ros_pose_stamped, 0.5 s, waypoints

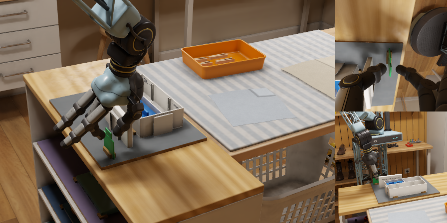R 588 -263 83, -4 24 -97, -96 25 10, 20, tips 0 -23 176, 30 122 159, 0 21 178, -30 117 164. Camera -104 -1151 755, 62 62 -48, 72 -70 2
pose: {position: {x: 0.5880, y: -0.2633, z: 0.0833}, orientation: {x: -0.604, y: 0.788, z: 0.107, w: 0.055}}
gripper: {position: 0.0203}
thumb: {thumb_x: 0.0000, thumb_y: -0.0227, thumb_z: 0.1760}
index: {index_x: 0.0303, index_y: 0.1222, index_z: 0.1592}
middle: {middle_x: 0.0000, middle_y: 0.0209, middle_z: 0.1782}
ring: {ring_x: -0.0303, ring_y: 0.1171, ring_z: 0.1636}

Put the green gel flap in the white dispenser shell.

pose: {position: {x: 0.5879, y: -0.2635, z: 0.0821}, orientation: {x: -0.608, y: 0.786, z: 0.105, w: 0.051}}
gripper: {position: 0.0123}
thumb: {thumb_x: 0.0000, thumb_y: -0.0177, thumb_z: 0.1760}
index: {index_x: 0.0303, index_y: 0.1242, index_z: 0.1572}
middle: {middle_x: 0.0000, middle_y: 0.0159, middle_z: 0.1782}
ring: {ring_x: -0.0303, ring_y: 0.1246, ring_z: 0.1564}
